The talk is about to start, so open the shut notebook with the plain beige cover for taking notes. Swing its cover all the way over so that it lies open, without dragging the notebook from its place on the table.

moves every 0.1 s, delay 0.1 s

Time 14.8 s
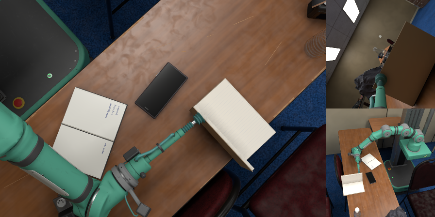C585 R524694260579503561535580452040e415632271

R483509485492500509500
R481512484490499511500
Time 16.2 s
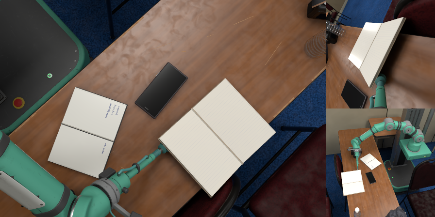C585 R504721243558570543494556417040e410615274

hold
hold
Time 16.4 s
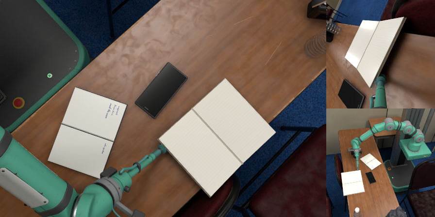C585 R505721243557571542494555417040e410615274

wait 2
R497499499
R494498496
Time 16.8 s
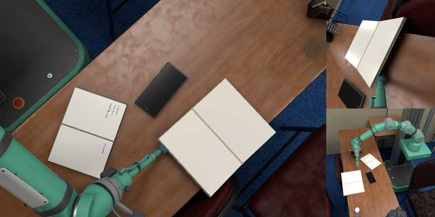C585 R505721243557571542494555417040e410615274

R492498494
R491497493
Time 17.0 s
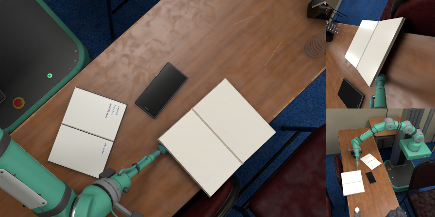C585 R503721242557570542494555417040e409615273

R489492492500503500500
R489484491500507500500
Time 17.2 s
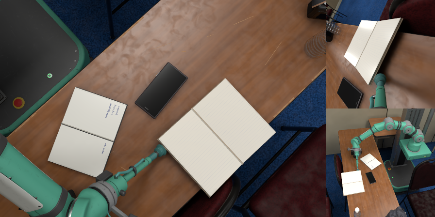C585 R501720240557570542493555417040e407614273

R489473491499511500500
R489464491500513500500
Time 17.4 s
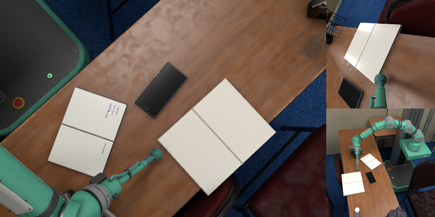C585 R499716238560570538488555417040e404608275

R490459493500514500500
R493460495500514501500
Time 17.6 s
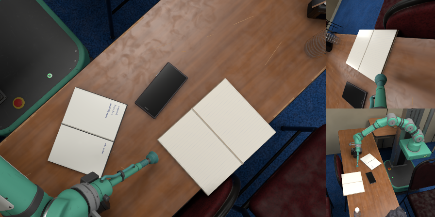C585 R496708235564570531479555419040e400599279

R495465497500512501500
R497473498500509500500
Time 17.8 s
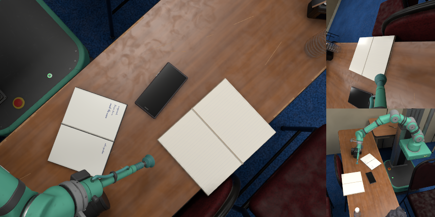C585 R495699234567571524471555422040e397593284

R498486499
R499495500500501500500
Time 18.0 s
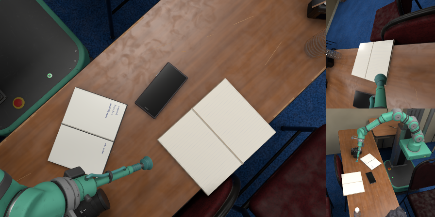C585 R494695234568570520466555423040e395590286

hold
hold
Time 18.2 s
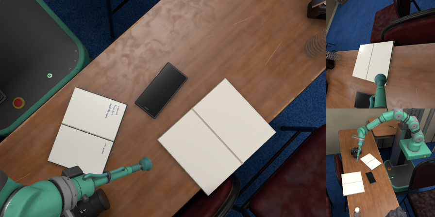C585 R494695234568571520466555424040e395590286

hold
hold
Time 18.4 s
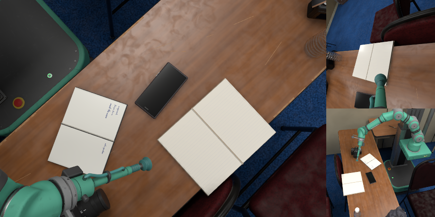C585 R494695234568571520466555424040e395590286

hold
hold
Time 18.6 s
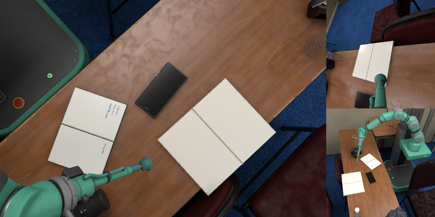C585 R494695234568570520466555424040e395590286

hold
hold
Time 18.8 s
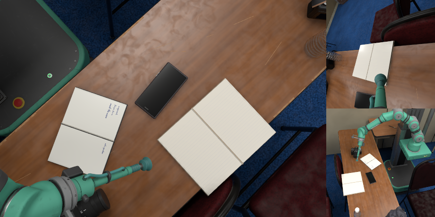C585 R494695234568570520466555424040e395590286

hold
hold
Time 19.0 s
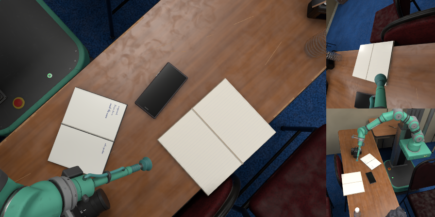C585 R494695234568570520466555424040e395590286

done
